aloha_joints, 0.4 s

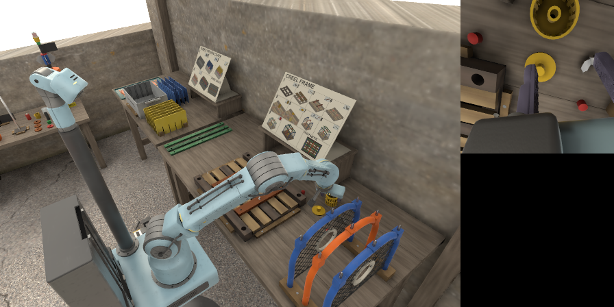R joints 29 53 30 80 -26 40 -37, 716 -102 89, 34 17 -93, 43 -90 -1, 58. Torso joints 497. Base. Camera -10 -622 950, 39 70 -60, 84 -54 -8
[0.512, 0.919, 0.515, 1.404, -0.462, 0.692, -0.654, 0.80, 0.497, 0.000, 0.000, 0.000]

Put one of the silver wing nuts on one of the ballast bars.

[0.653, 1.019, 0.588, 1.335, -0.461, 0.692, -0.849, 0.80, 0.497, 0.000, 0.000, 0.000]
